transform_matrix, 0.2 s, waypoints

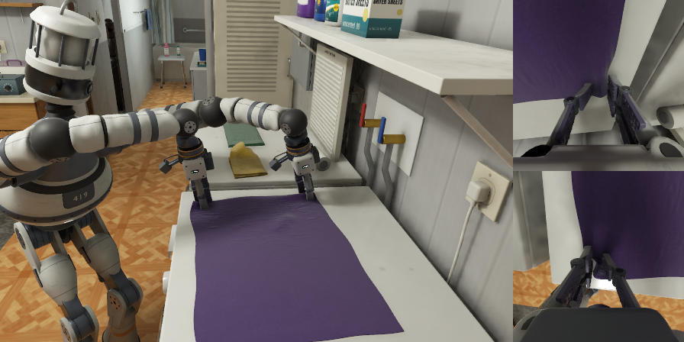R 410 176 870, 4 17 -98, 76 -65 -8, 19. L 597 404 872, 10 30 -95, -76 64 12, 31. Camera 1033 -398 1375, -55 71 -44, 78 62 3
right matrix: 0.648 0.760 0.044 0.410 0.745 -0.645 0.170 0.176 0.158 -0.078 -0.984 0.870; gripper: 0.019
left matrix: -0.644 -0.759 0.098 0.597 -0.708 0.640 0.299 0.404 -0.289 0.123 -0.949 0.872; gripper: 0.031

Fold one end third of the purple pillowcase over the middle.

right matrix: 0.648 0.760 0.047 0.412 0.746 -0.646 0.162 0.175 0.154 -0.070 -0.986 0.865; gripper: 0.009
left matrix: -0.641 -0.760 0.108 0.602 -0.710 0.640 0.294 0.402 -0.293 0.112 -0.950 0.865; gripper: 0.021
